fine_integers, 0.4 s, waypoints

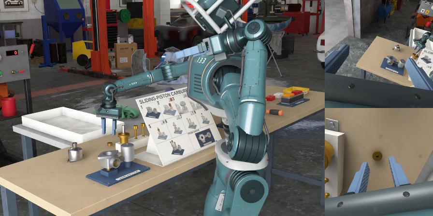R 499 -413 69, 6 -2 -100, 94 -32 6, 39. L 188 294 512, 84 -46 -29, -49 -87 -6, 110. Base. Camera 308 1535 659, -3 -97 -24, -100 4 -2
49926,-41319,6939,25121,17992,610,3938,18809,29437,51172,22464,-6512,16935,11000,0,0,0

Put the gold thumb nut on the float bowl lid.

49800,-41475,1797,24860,19323,-97,3938,18790,29435,51175,22462,-6514,16938,11000,-2,13,0
